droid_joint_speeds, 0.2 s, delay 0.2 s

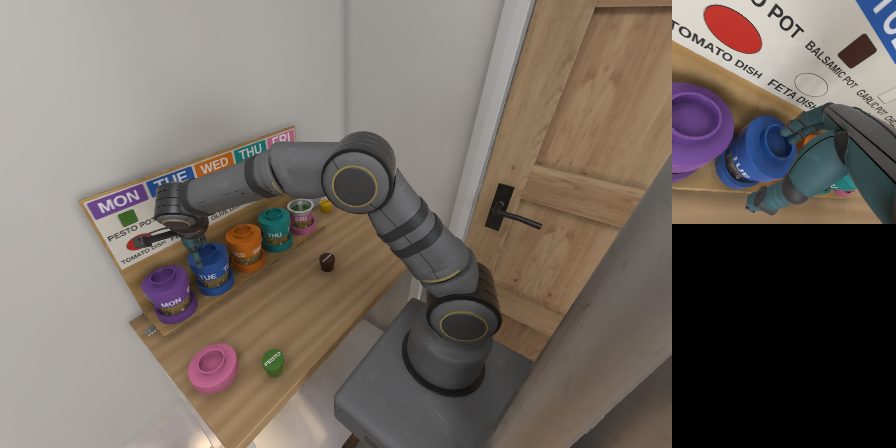R joints -25 32 3 80 -42 53 78, 579 169 1038, 1 0 -100, 87 -50 1, 69, tips 13 -2 104, 18 80 106, 4 79 105. Torso joints 586. Base. Camera 2 372 1486, 53 -62 -58, -77 -64 -2

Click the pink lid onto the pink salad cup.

[-0.43, -0.11, 0.01, 0.49, -0.20, 0.01, 0.69, 0.16, 0.000, 0.000, 0.000, 0.000, 0.000, 0.000, 0.000, 0.000, 0.000, 0.000, 0.000, 0.000, 0.00]
